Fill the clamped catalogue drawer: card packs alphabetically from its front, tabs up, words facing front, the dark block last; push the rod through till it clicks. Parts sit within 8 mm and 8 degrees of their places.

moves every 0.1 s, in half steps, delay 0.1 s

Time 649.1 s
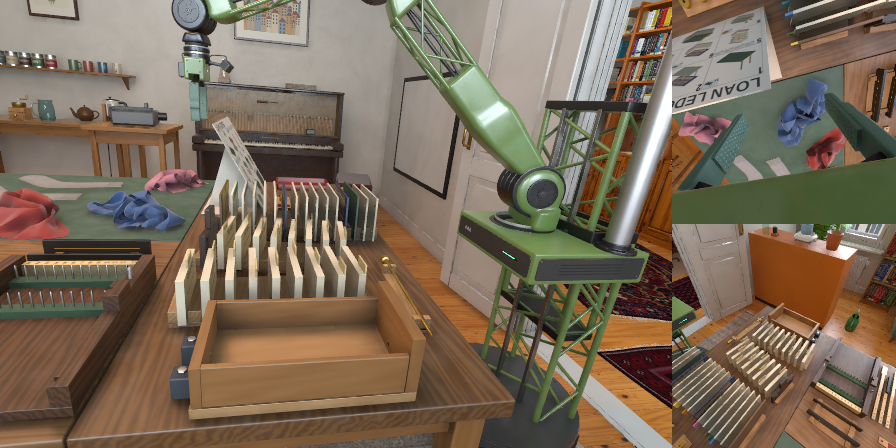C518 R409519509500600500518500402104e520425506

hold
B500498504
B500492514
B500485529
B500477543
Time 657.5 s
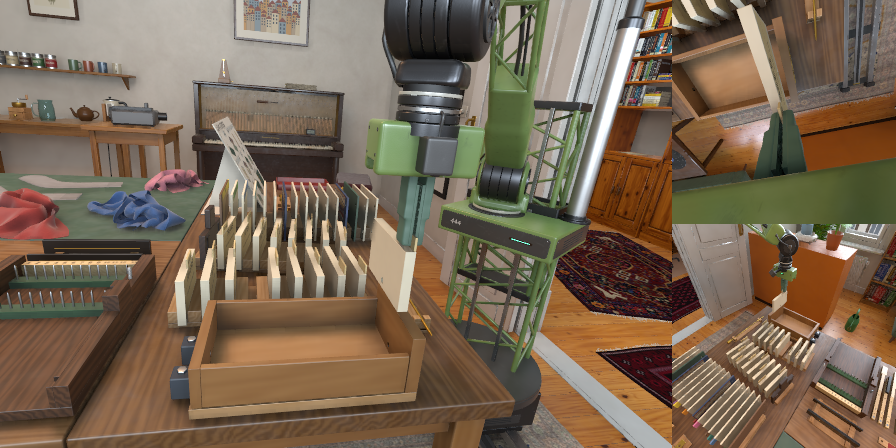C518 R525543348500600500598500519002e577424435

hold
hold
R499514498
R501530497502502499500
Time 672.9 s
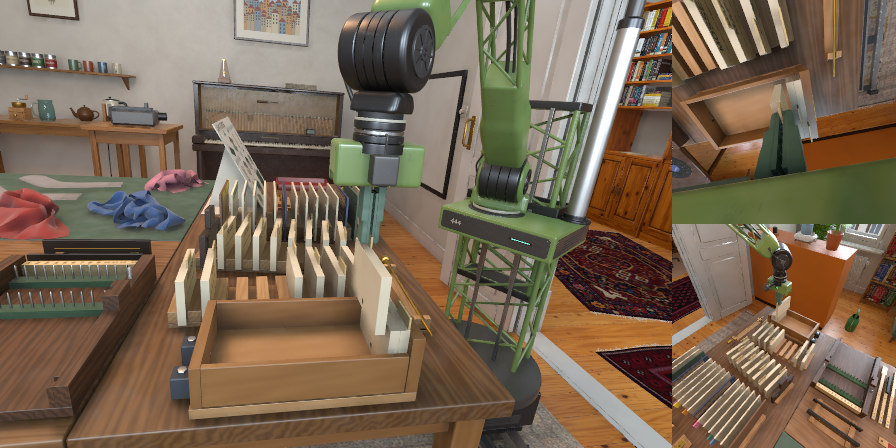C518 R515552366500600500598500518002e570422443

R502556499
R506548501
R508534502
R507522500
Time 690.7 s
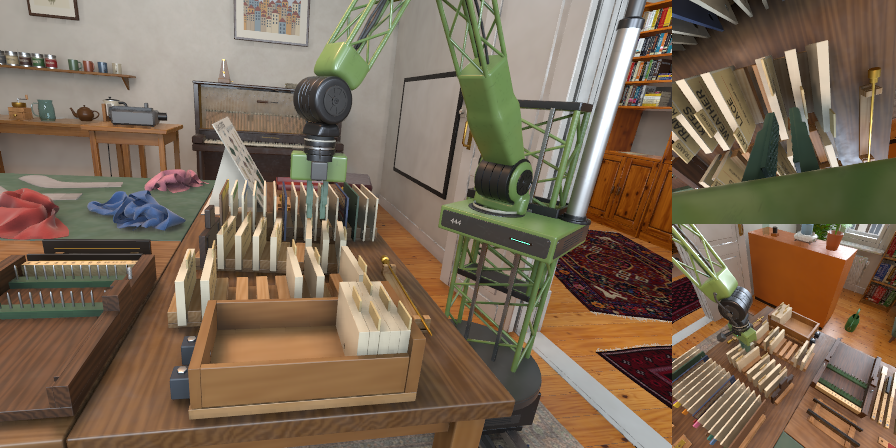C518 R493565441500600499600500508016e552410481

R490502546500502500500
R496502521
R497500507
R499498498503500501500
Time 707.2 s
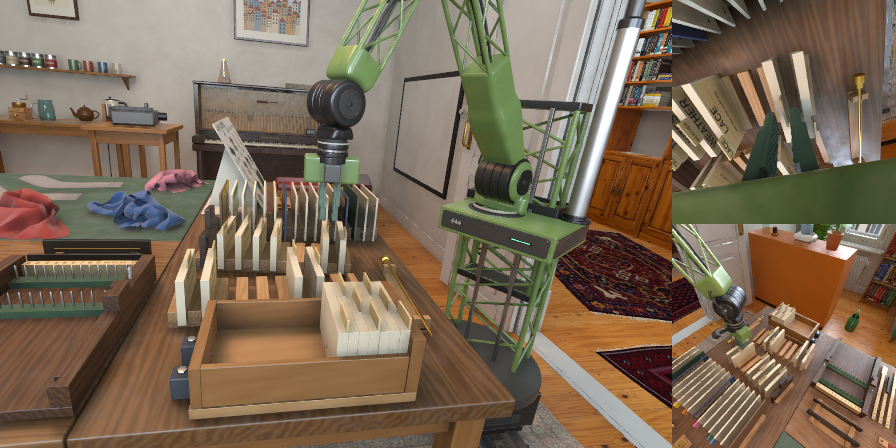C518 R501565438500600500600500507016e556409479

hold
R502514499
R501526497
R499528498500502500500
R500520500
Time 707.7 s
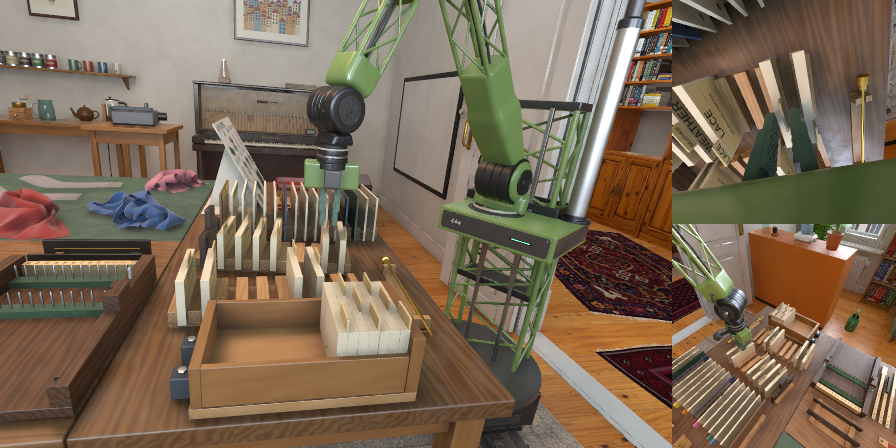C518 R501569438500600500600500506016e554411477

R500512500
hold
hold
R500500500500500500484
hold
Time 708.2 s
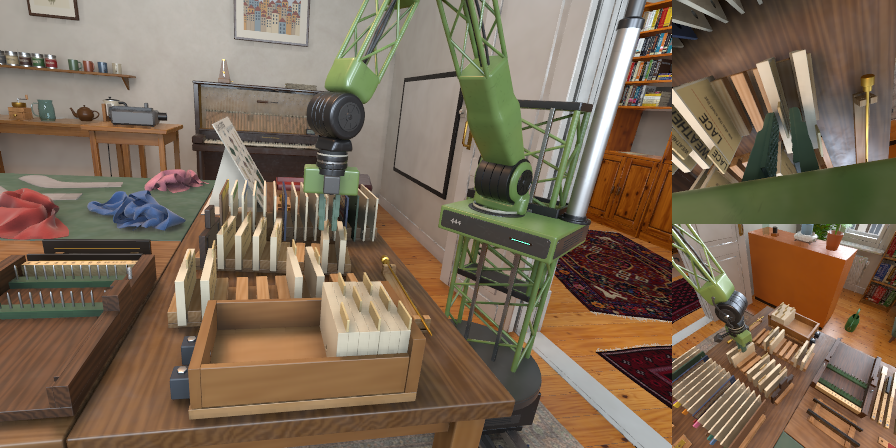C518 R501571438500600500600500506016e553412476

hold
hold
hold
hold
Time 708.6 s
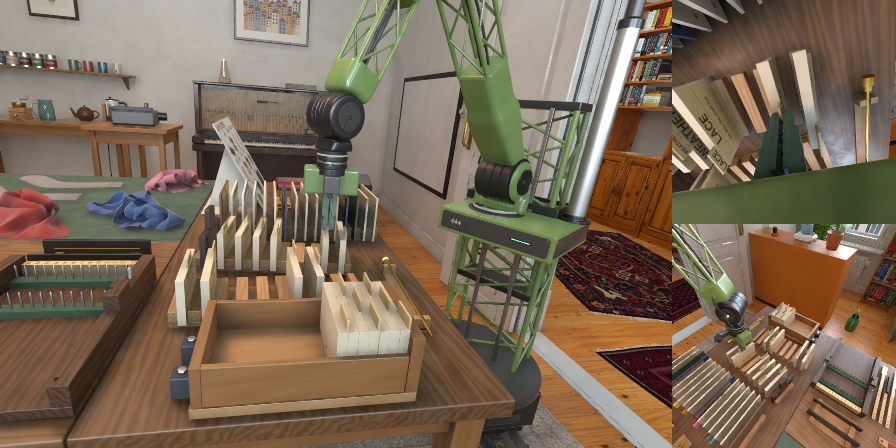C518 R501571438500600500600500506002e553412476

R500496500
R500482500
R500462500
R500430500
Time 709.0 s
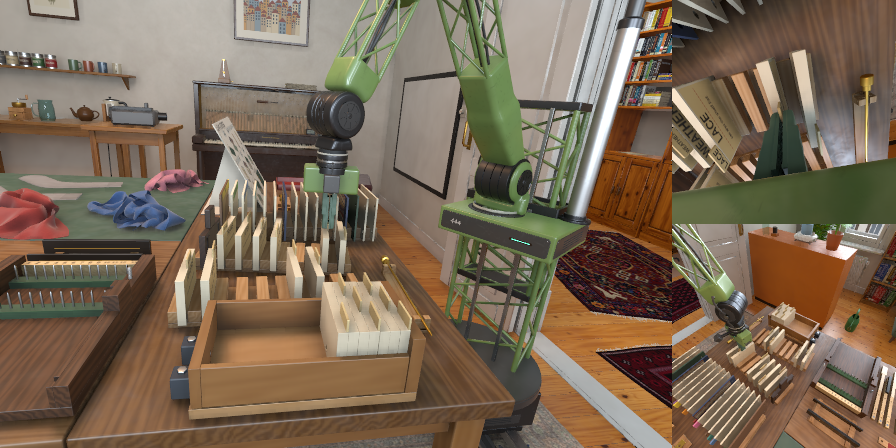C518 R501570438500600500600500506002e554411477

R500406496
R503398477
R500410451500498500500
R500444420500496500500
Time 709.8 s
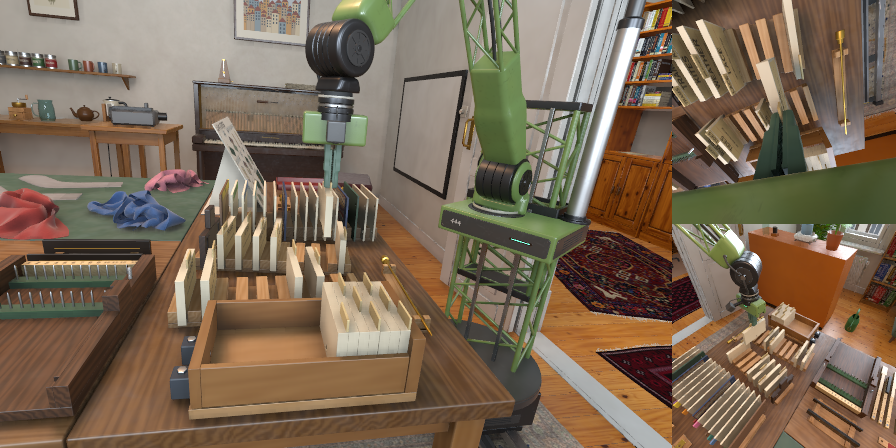C518 R501544412500600501600500509002e566407470

R500500385498494501500
R501498387498496501500
R500498385497496499500
R501500387499496498500
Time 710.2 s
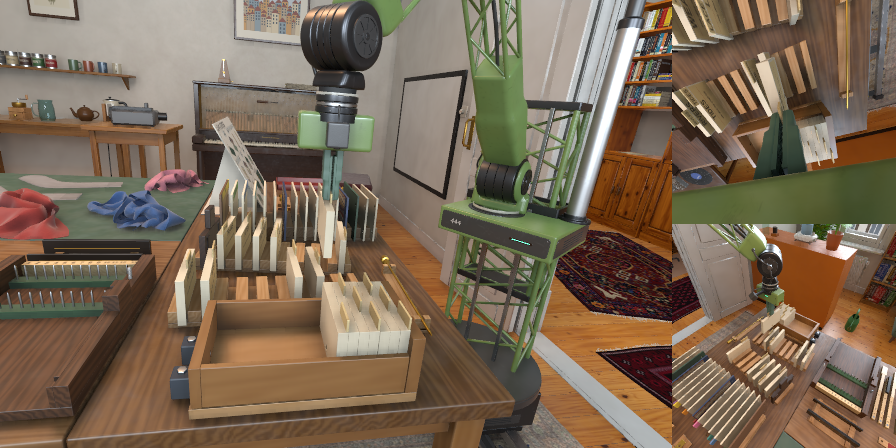C518 R501543391500600501599500513002e565413460

R501500387500496500500
R501498387498494501500
R501498394
R499500421500498500500
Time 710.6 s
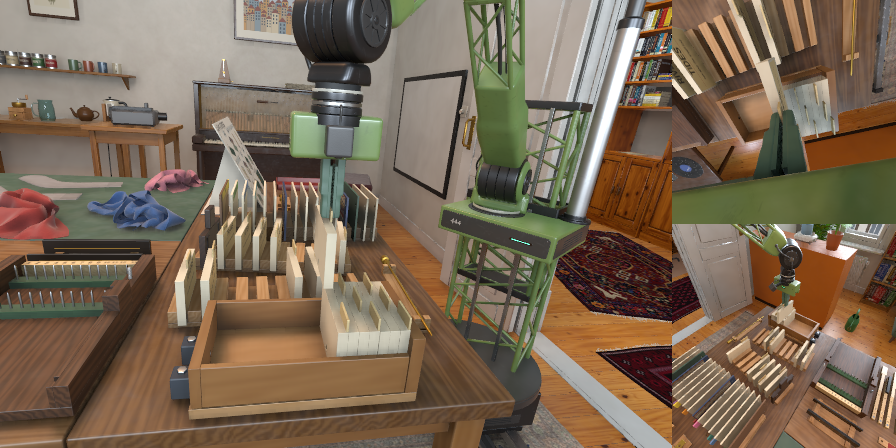C518 R501543363500600500599500517002e564426442

R499500449500498500500
R500498477
hold
hold
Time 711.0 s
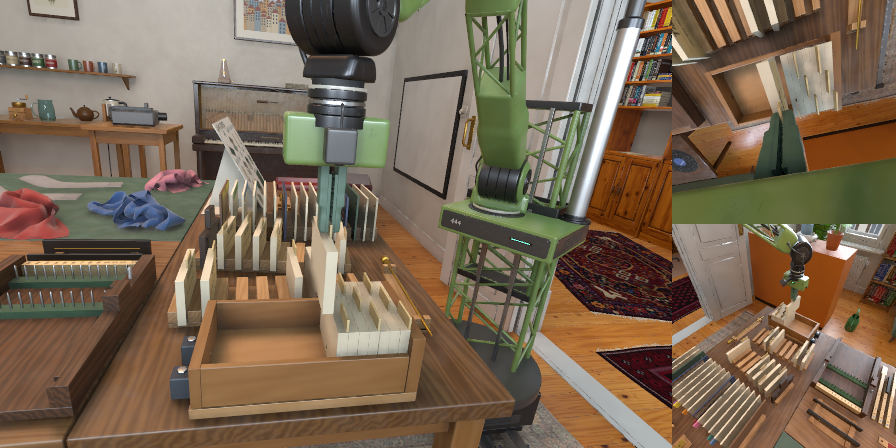C518 R501543353500600500598500518002e563430438

hold
hold
R500512500
R502528499
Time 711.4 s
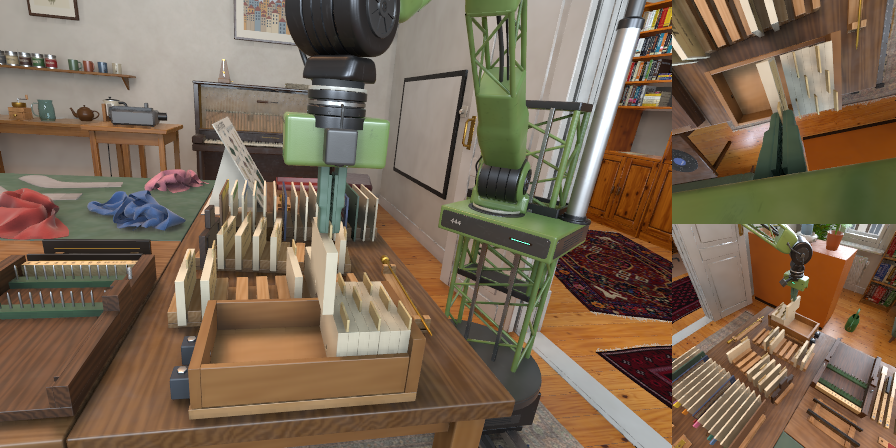C518 R501544354500600500598500518002e563430437

R501548497
R499560498
R500566500
R503564501
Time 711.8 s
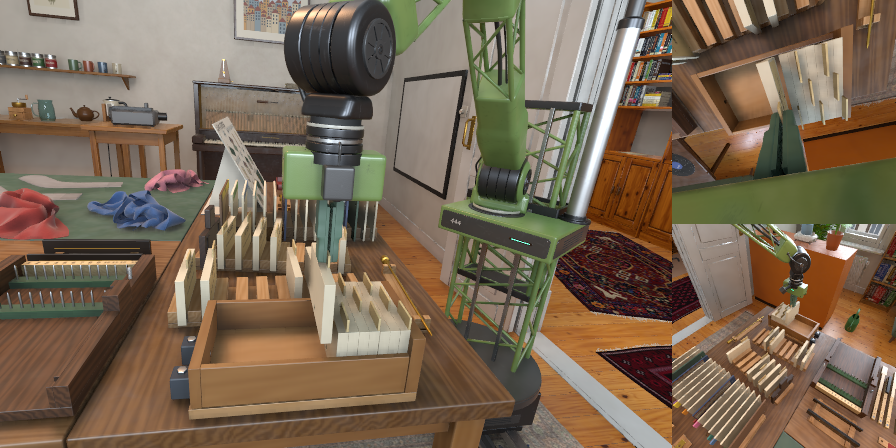C518 R501556353500600500598500518002e561435434

R503556501
R506548501
R508534502
R508522502
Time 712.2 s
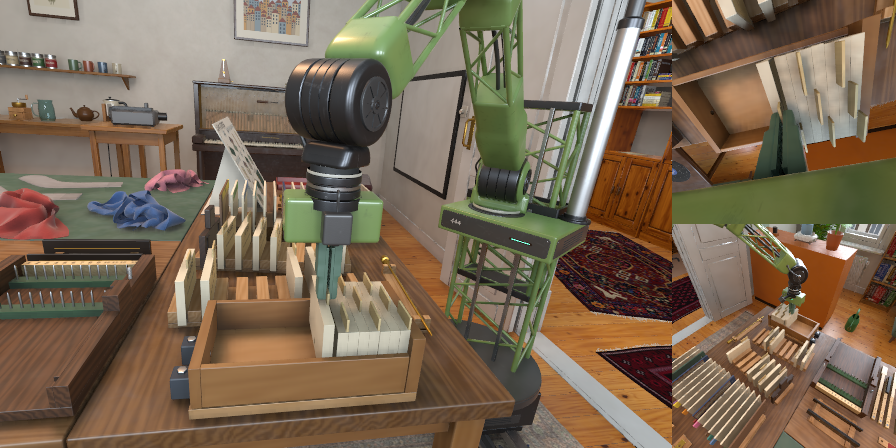C518 R503567354500600500598500518002e559438431

R506510501
R502506499500500500510
hold
hold
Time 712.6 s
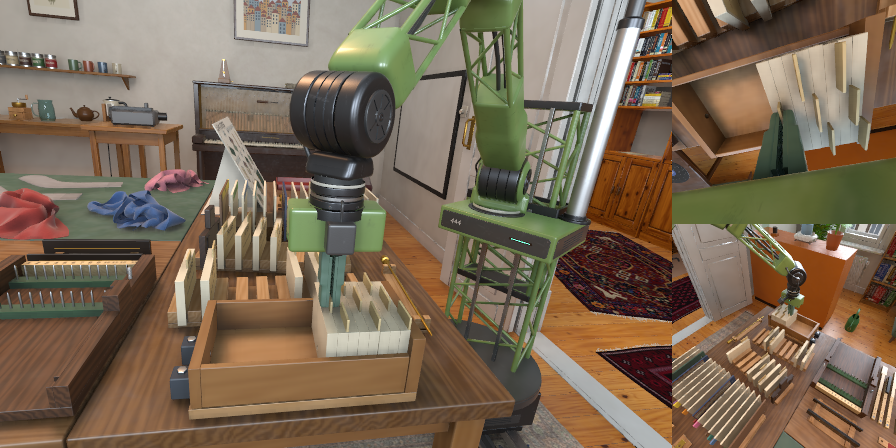C518 R503568354500600500598500518012e559439431

hold
R500502500
hold
hold
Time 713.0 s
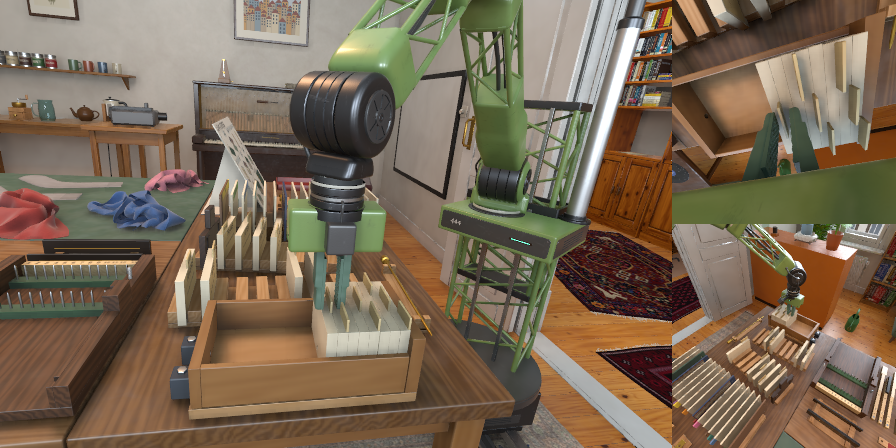C518 R503568354500600500598500518016e559439431

R500488500
R496474505
R484468531
R469476561500502500500
R457488583500504500500
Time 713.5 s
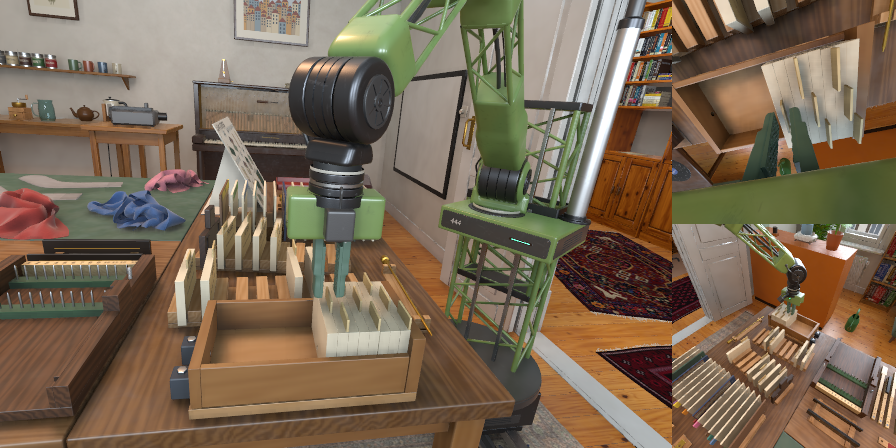C518 R502564356500600500598500518016e559436433

R455498591500504500500
R452504593
R452504593500504500500
R453502592
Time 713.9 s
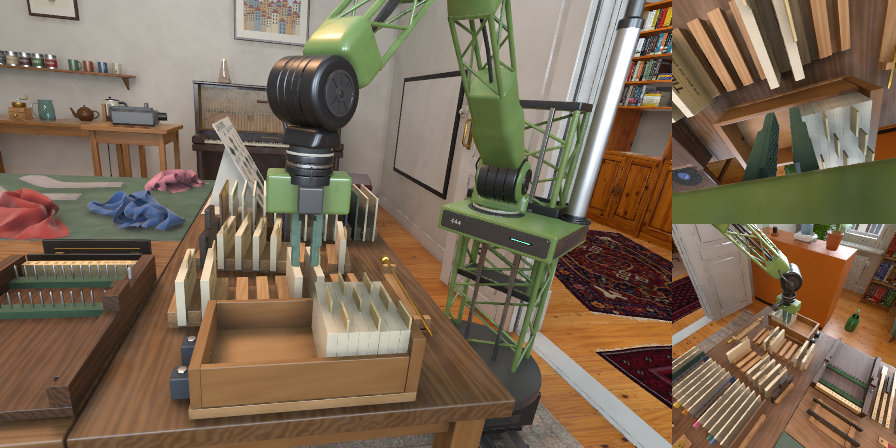C518 R492563375500600500599500515016e554430445

R454504594502504499500
R453504595
R451504593500502500500
R451502593500504500500
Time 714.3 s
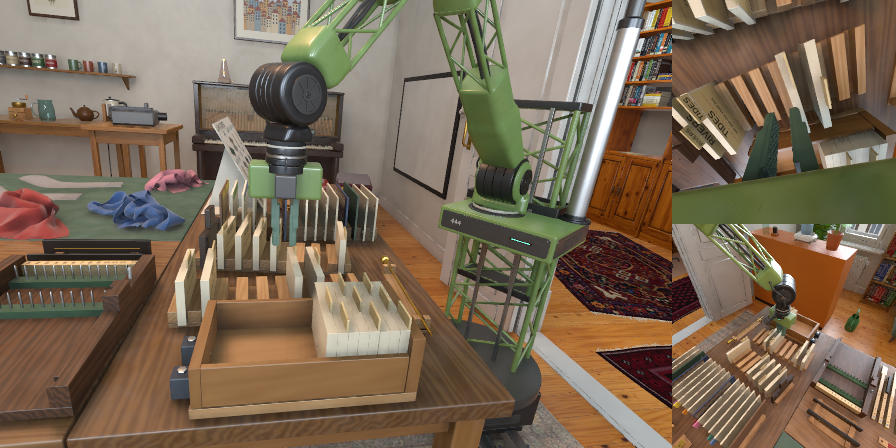C518 R481563398500600500599500513016e546426459

R451504593501504502500
R454504594501504502500
R454504594
R451504593500502500500
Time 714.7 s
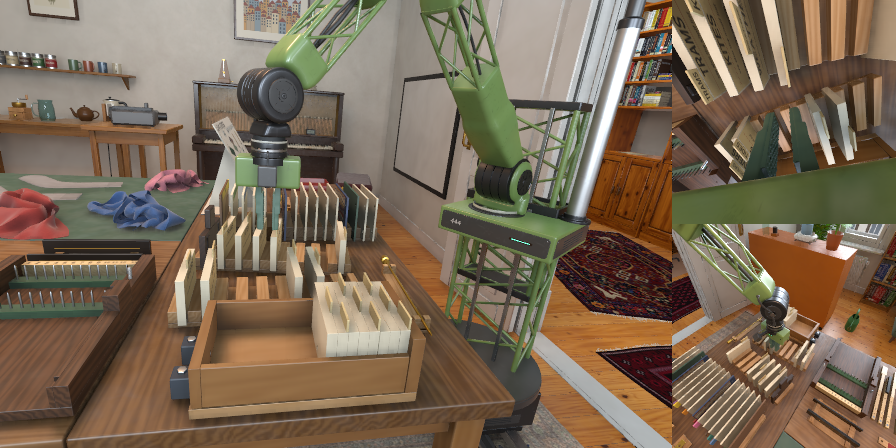C518 R471564418500600500600500510016e540424470

R451504593500504500500
R454502589
R459502582502502499500
R469504561502502499500
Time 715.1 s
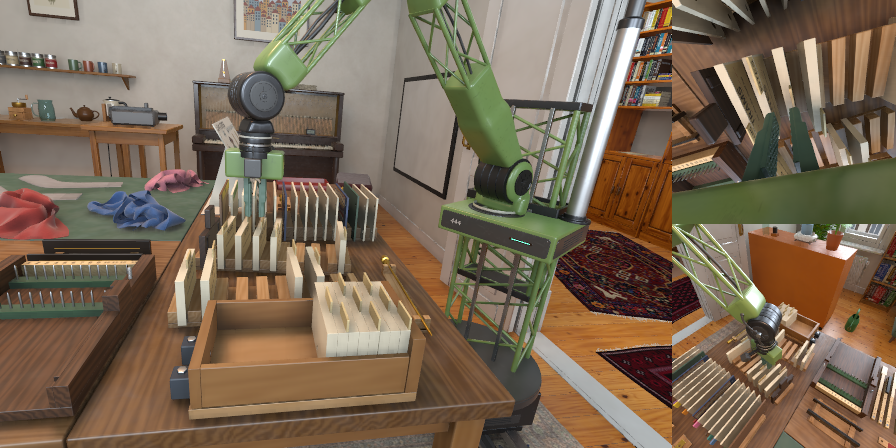C518 R461565436500600499600500508016e535423479

R480502540
R491500520
hold
hold
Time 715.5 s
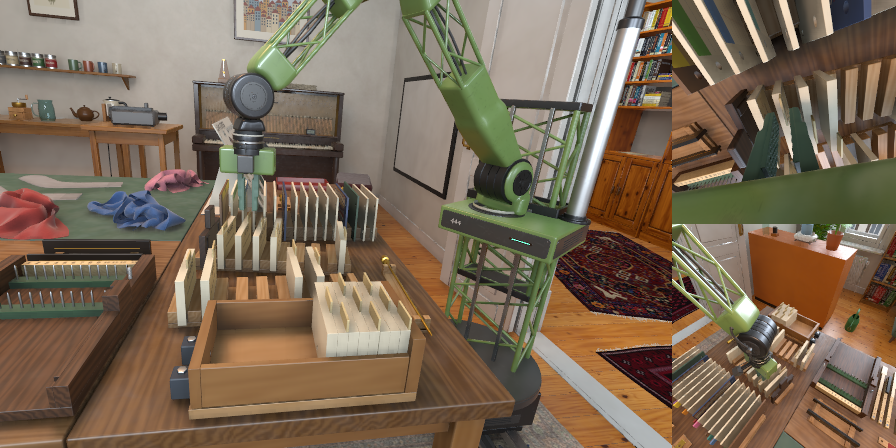C518 R457565445500600500600500507016e532423484

hold
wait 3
R500498500
hold
hold
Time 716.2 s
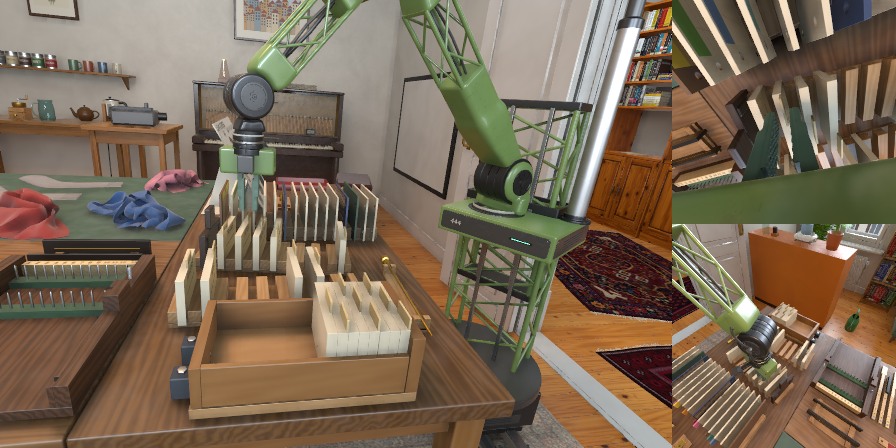C518 R457565445500600500600500507016e532423484

hold
R500516500500502500500
R501530502
R500530500
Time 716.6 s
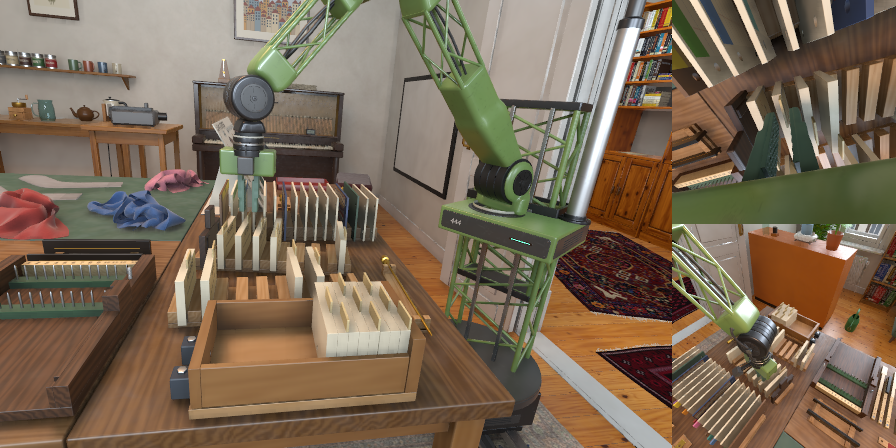C518 R457568445500600500600500506016e530425484

R500520500
R500512500
hold
R500500500
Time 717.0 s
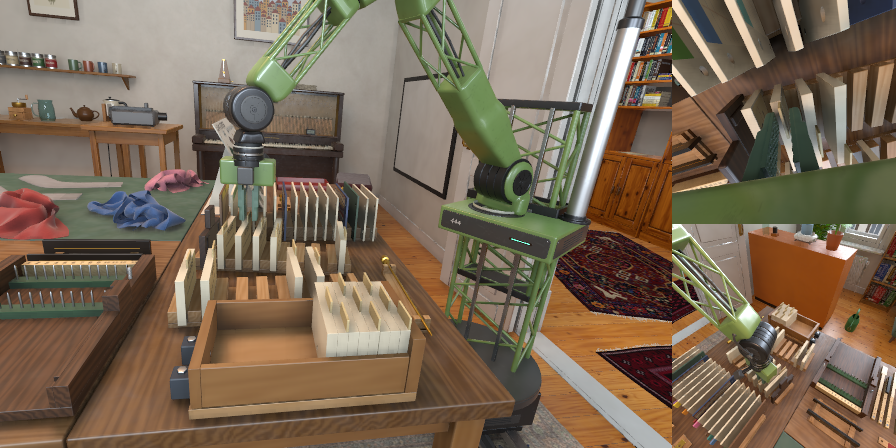C518 R457571445500600500600500506016e529426483

R500500500500500500484
hold
hold
hold
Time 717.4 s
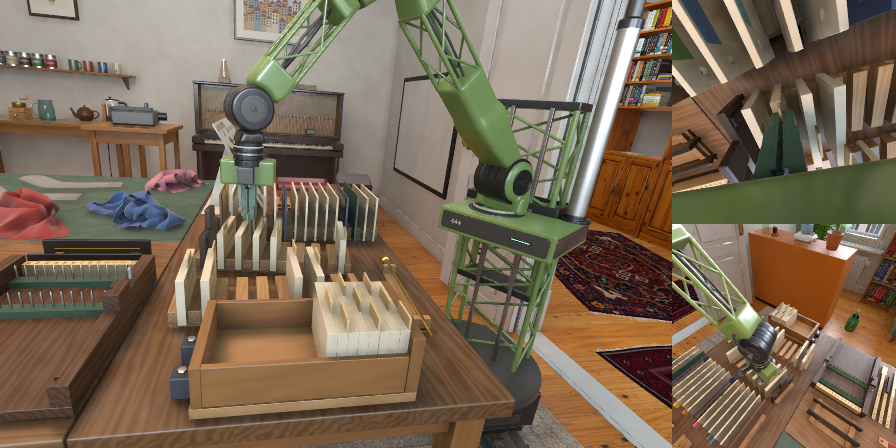C518 R457571445500600500600500506002e529426483

hold
hold
R500498500
R500484500
R500464500
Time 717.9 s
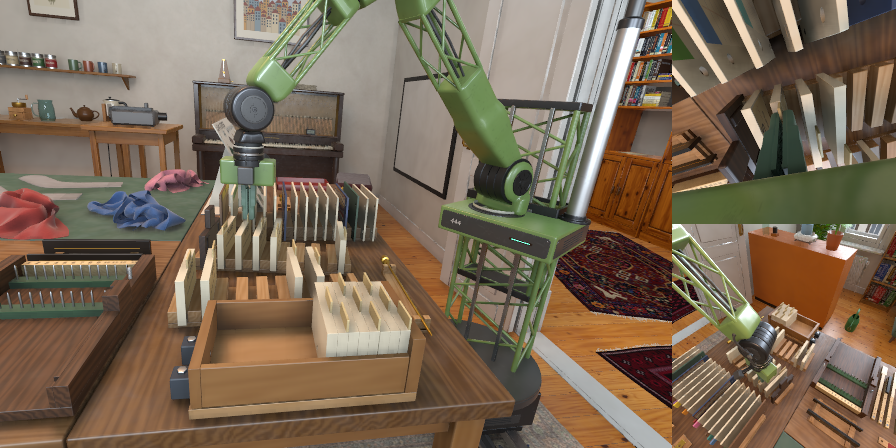C518 R457571445500600500600500506002e530425483

R500434500
R502412496
R511404479
R521416457
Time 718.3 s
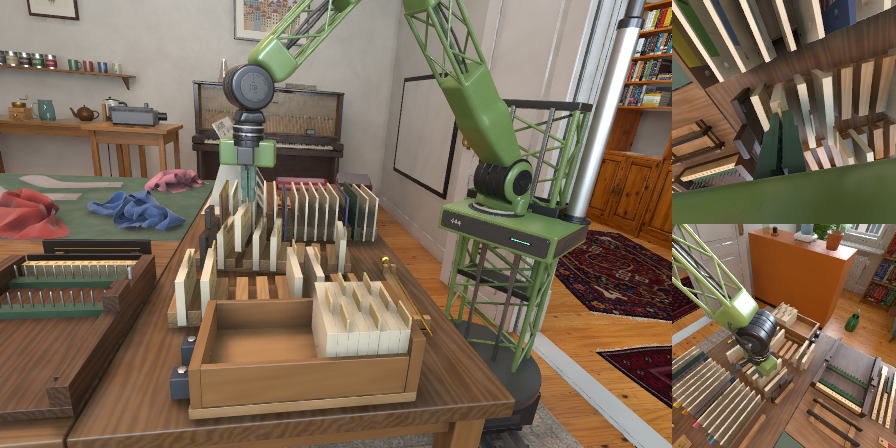C518 R457555445500600500600500506002e538418486

R533446431500498500500
R540472412500496500500
R546490404500494500500
R548496402
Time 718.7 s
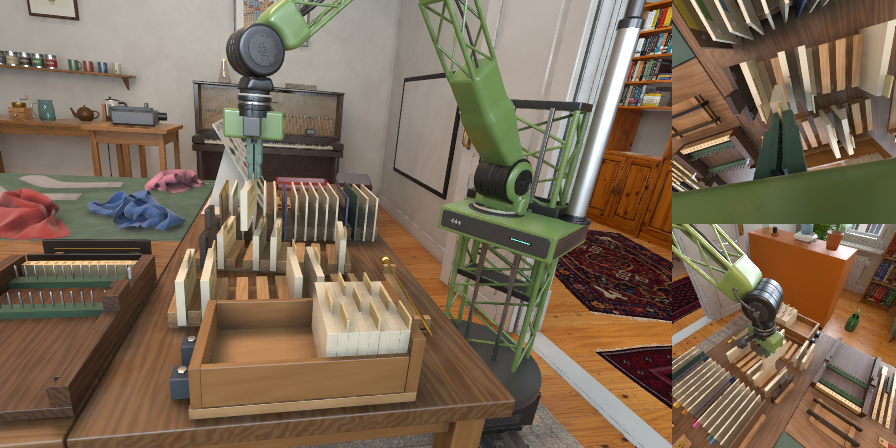C518 R465545429500600500600500508002e545416478

R548496402498496501500
R547496401500496500500
R548496402499496498500
R547496401499496498500
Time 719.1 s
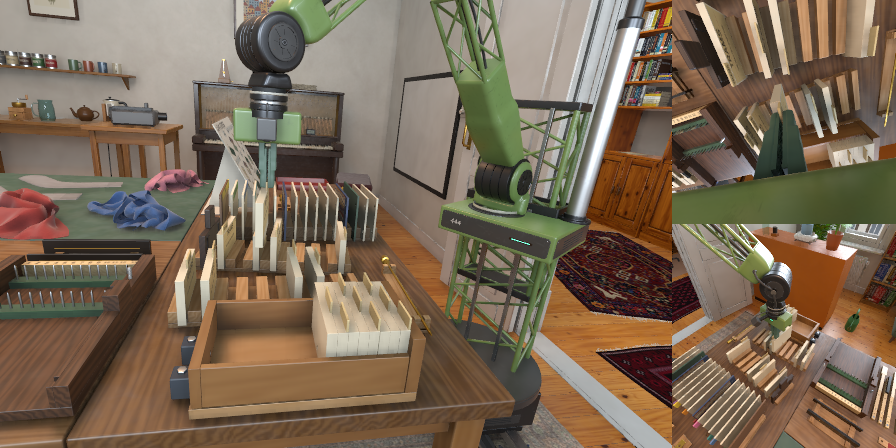C518 R475544408500600501599500511002e551418467

R546496404498496501500
R548496402498496501500
R548496402500496500500
R545496402500496500500
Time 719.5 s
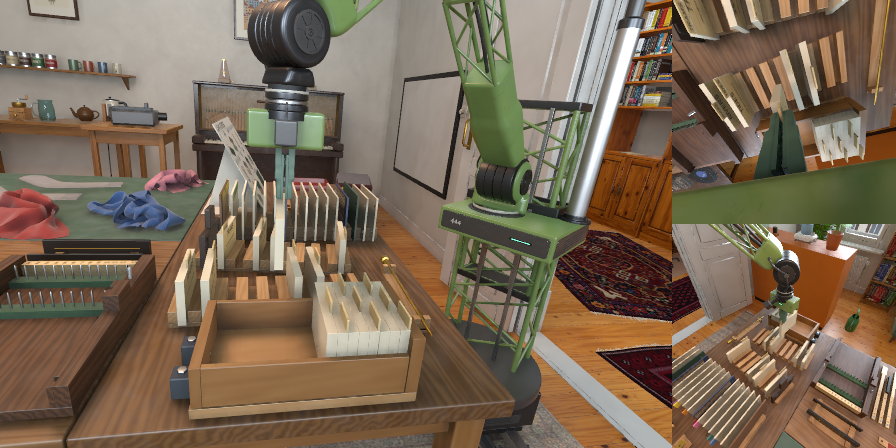C518 R484544389500600500599500514002e555420458

R545498405499496498500
R543496413497496499500
R532498433
R521496457500498500500
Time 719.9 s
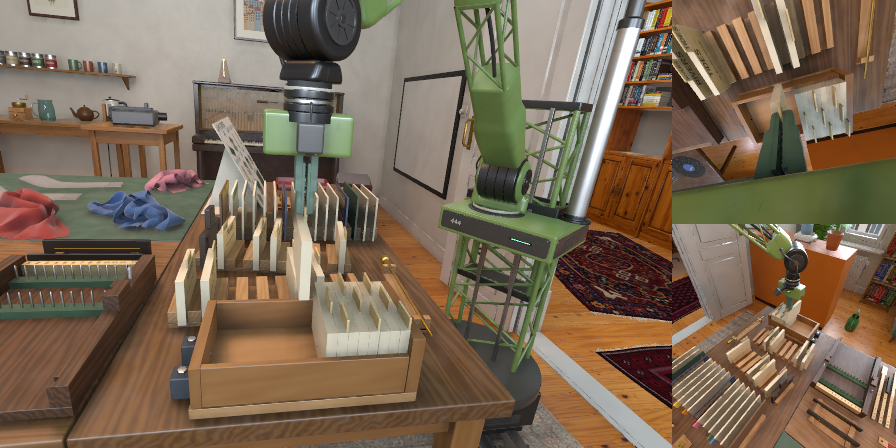C518 R495543367500600500599500517002e560426445

R509500480
hold
hold
hold
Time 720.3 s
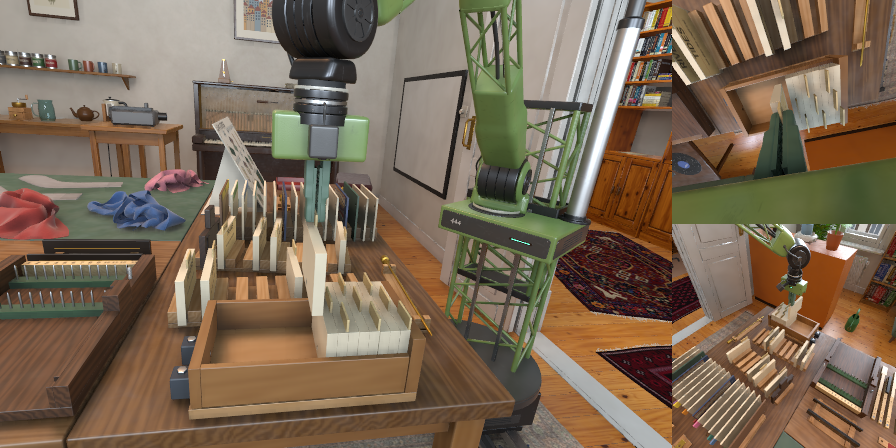C518 R497543363500600500598500518002e561427443

hold
hold
R500512500
R500528500
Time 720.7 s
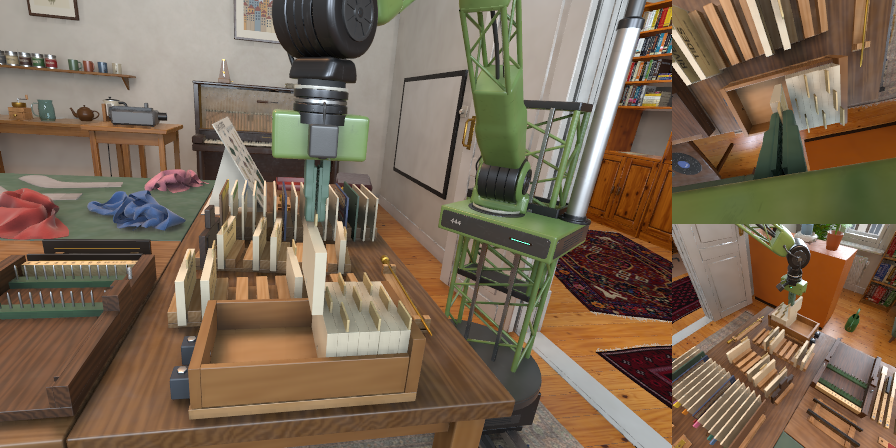C518 R497543363500600500598500518002e561427443

R499548498
R500560500
R500566500
R503564501
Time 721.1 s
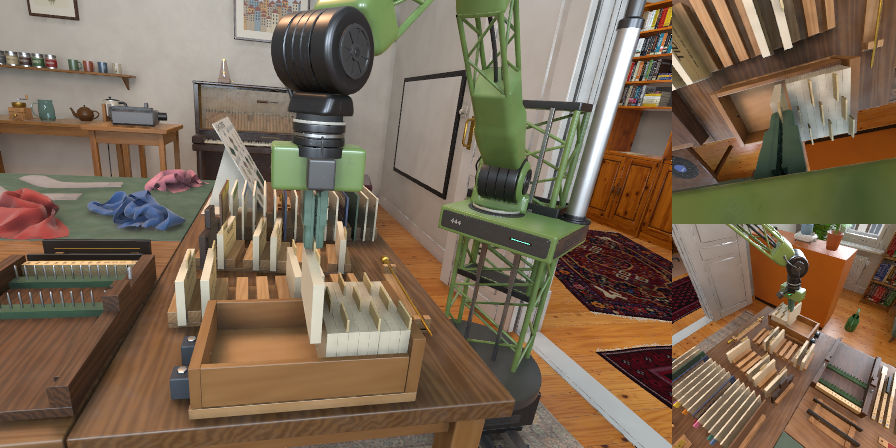C518 R497556363500600501598500518002e558432440

R504556500
R506548501
R506536501
R507522500
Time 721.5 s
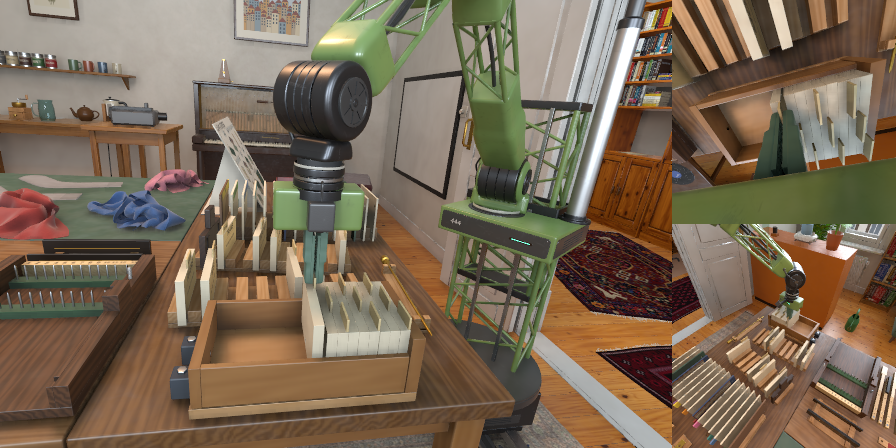C518 R498566363500600501598500518002e556436436

R506510501
R501504502500500500510
hold
hold
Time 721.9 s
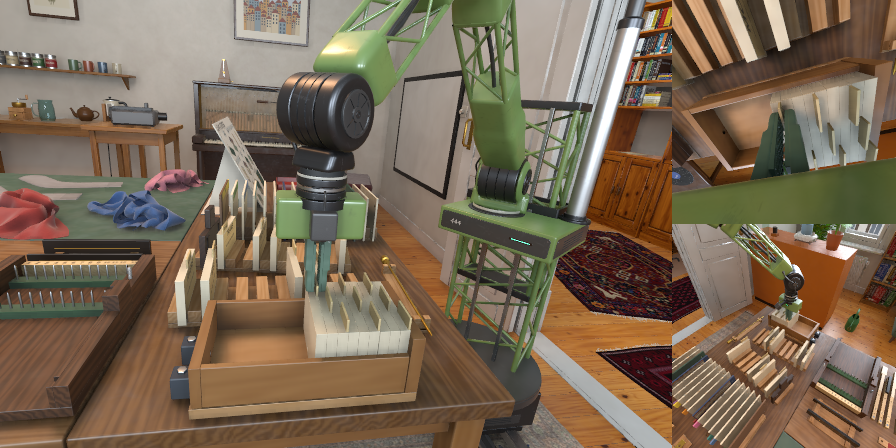C518 R498568363500600500598500518015e556436436

hold
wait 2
R500486500
R499474506
R489470532
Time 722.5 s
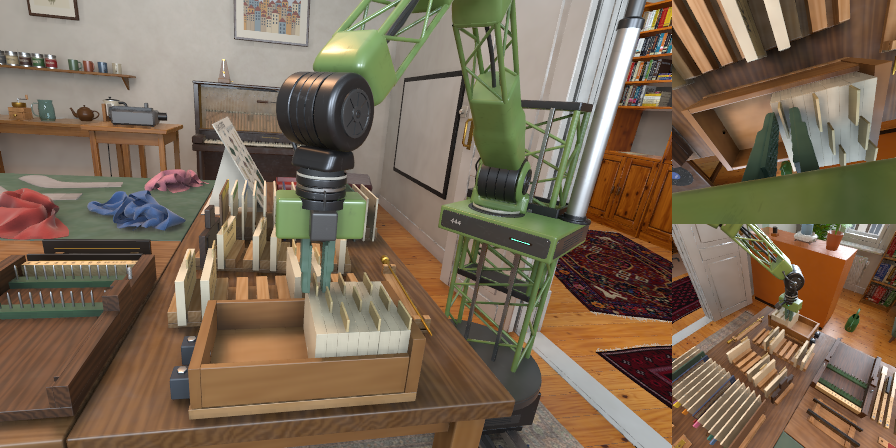C518 R498566363500600500598500518016e557434437

R478478560500502500500
R470488582500504500500
R467500591500506500500
R465506596500506500500
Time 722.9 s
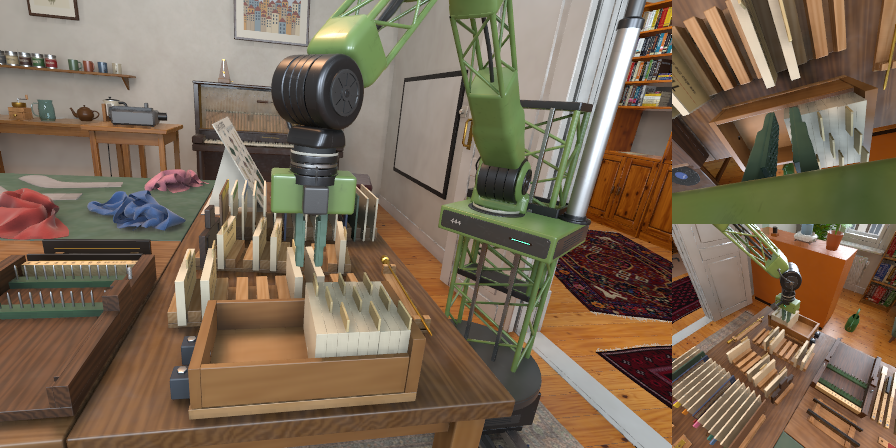C518 R493562377500600500599500516016e554428447

R464506597500506500500
R465504596500504500500
R465504596500504500500
R464506595500506500500
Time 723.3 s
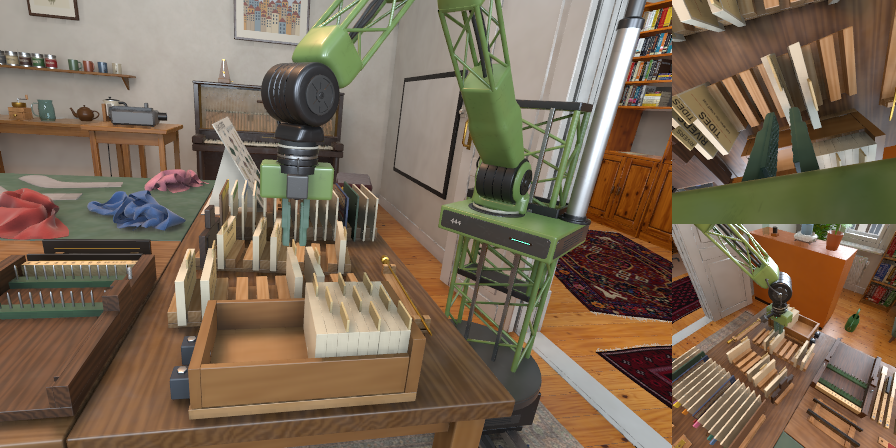C518 R487563396500600500599500512016e550424456

R464506595502506499500
R465506592502504499500
R470506584501504502500
R479502565501504502500
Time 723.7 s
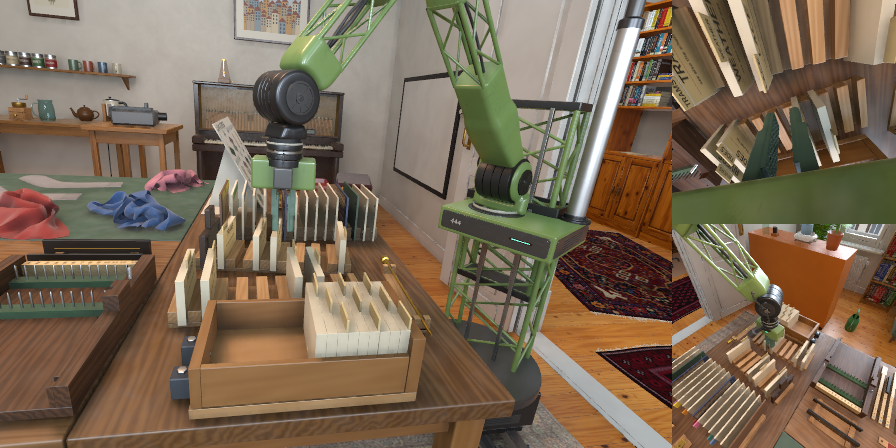C518 R479565416501600500600500508016e545421467

R486502539
R493502519
hold
hold
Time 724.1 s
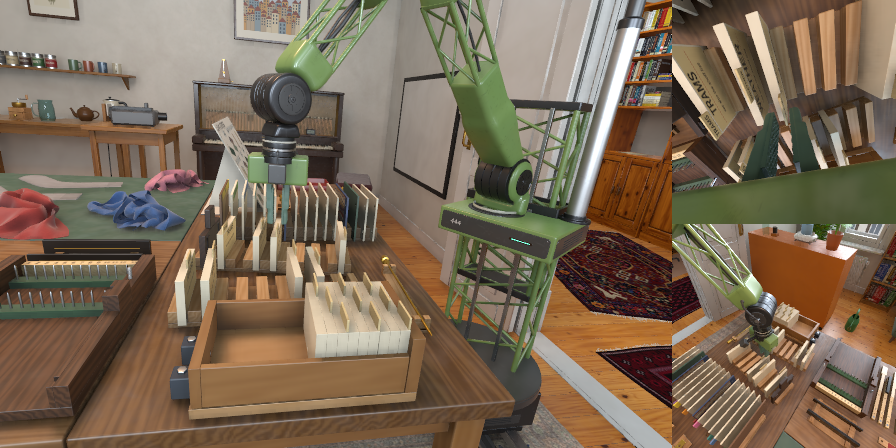C518 R475565426500600500600500507016e543420473

hold
hold
R500514500
R498526501
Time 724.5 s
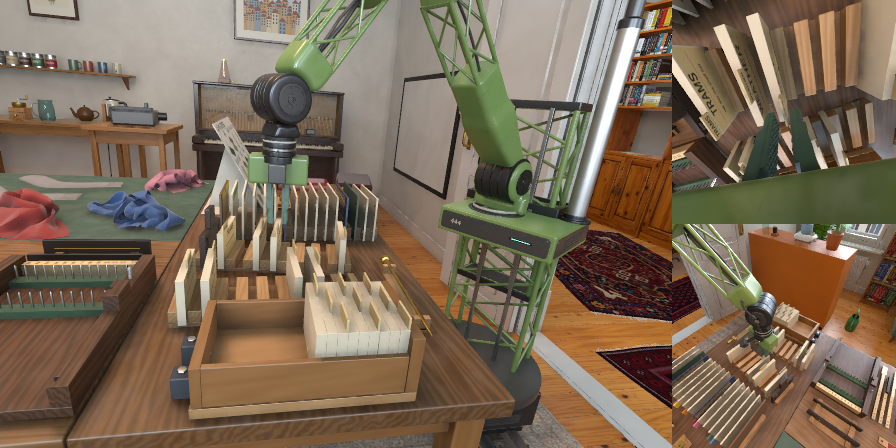C518 R476566426500600500600500507016e542421472

R498530501
R500522500
R500512500
R500504500
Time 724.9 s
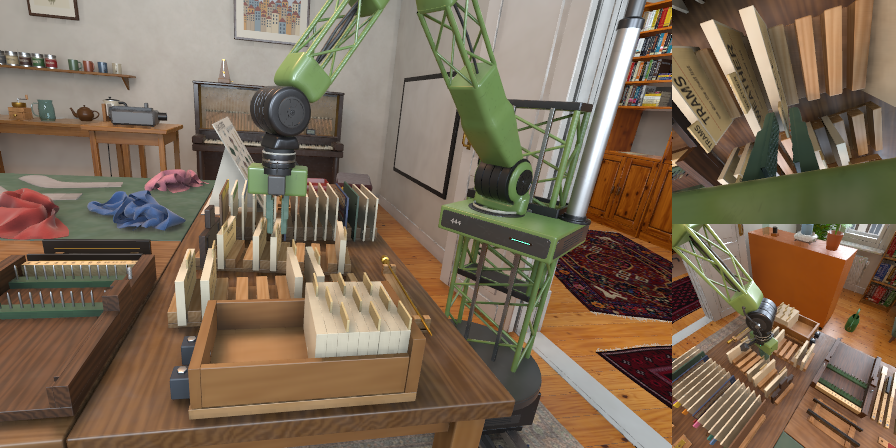C518 R475571426500600500600500507016e540423471

hold
R500500500500500500484
hold
hold
hold
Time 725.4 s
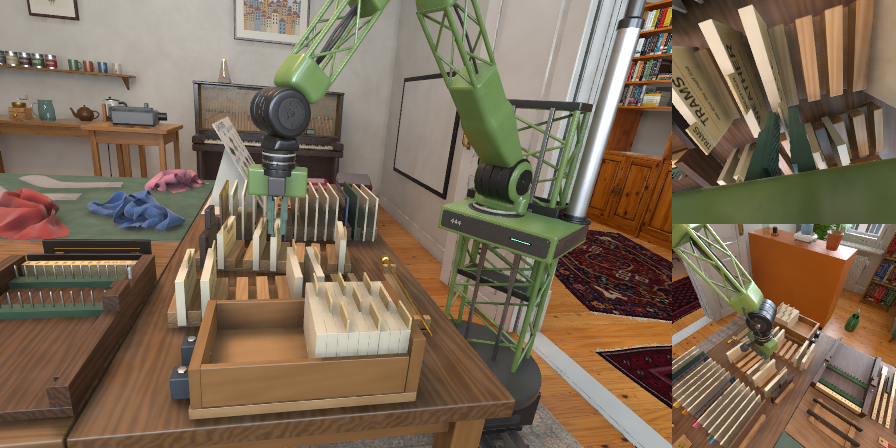C518 R475571426500600500600500507008e540423471

hold
hold
R500490500
R500474500
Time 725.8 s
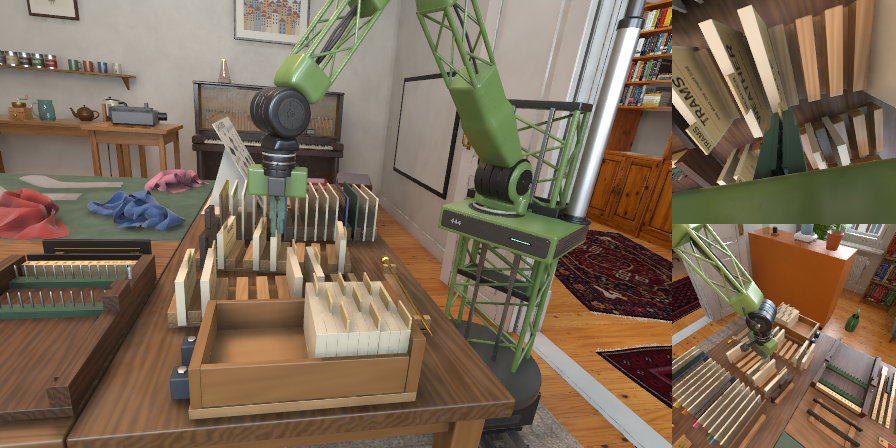C518 R475571426500600500600500507002e540423471

R500446500
R501416497
R505404481
R513412452
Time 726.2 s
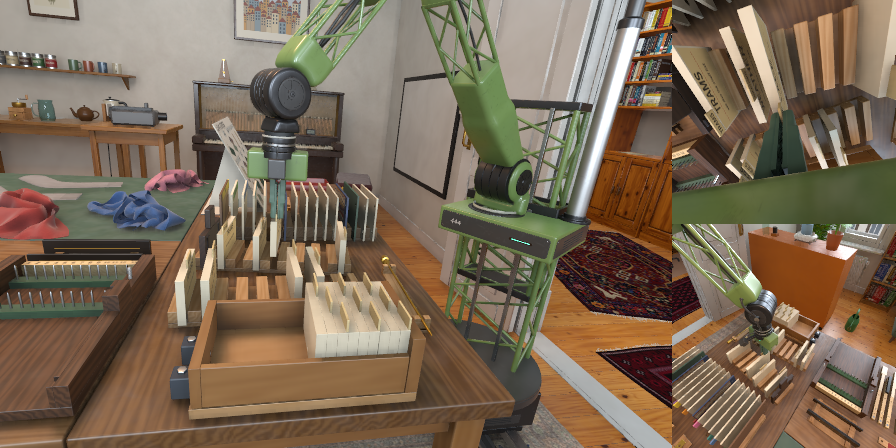C518 R475557426500600500600500507002e547416475

R520440422500498500500
R525468403500496500500
R527488392500494500500
R528496389500494500500
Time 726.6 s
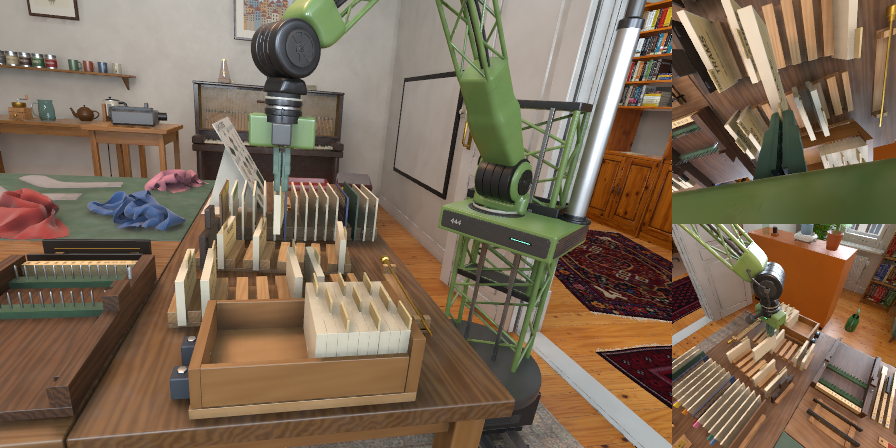C518 R479546411500600500600500508002e552415470

R529494391500496500500
R529496391499496498500
R528496389499496498500
R528494389498496501500
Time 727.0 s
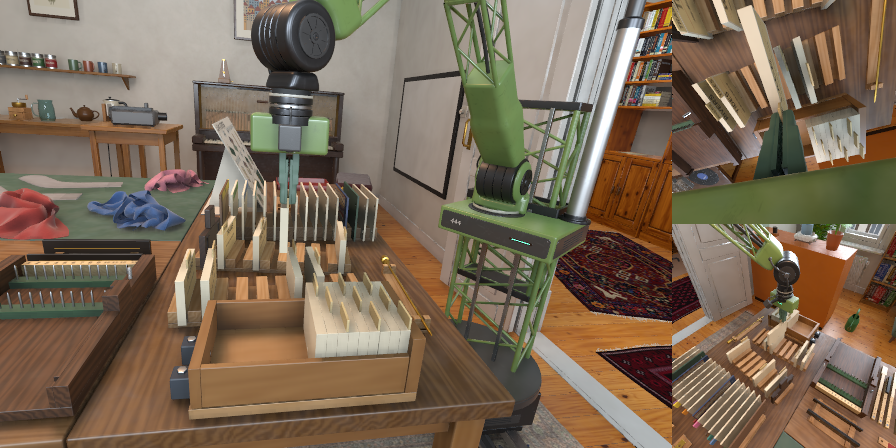C518 R486545384500600501599500512002e556423453

R528494389498496501500
R529494391500494500500
R527494392
R528496393498496501500
